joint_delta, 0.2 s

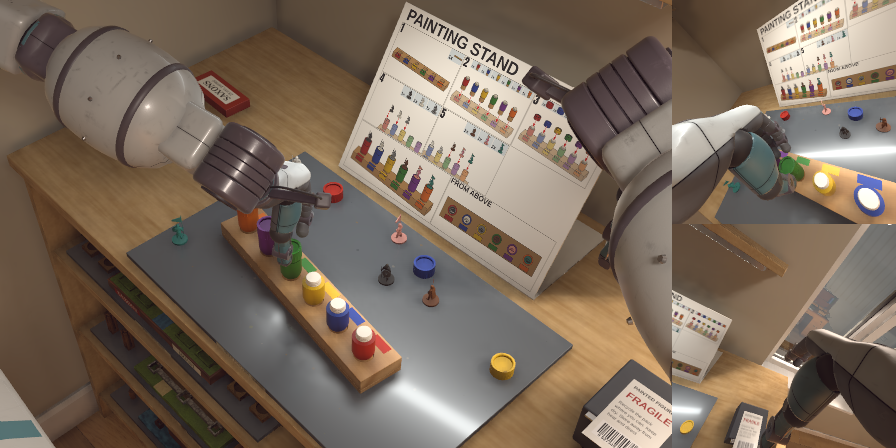R joints 105 55 -92 115 54 -74 72, 705 -207 401, 12 1 -99, 99 -10 12, 119, tips 21 -14 152, 30 130 154, 6 130 155. L joints 80 55 -99 122 34 -89 115, 572 239 110, 0 -3 -100, -78 -63 2, 37, tips 21 -29 154, 34 -87 154, 9 -87 154. Torso joints 561. Camera 55 -473 997, 46 55 -70, 76 -64 0

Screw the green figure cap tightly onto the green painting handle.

R500500500501500500501500t500500500i500500500m500500500 L478425542437602322726501t500500500i500499500m500500500
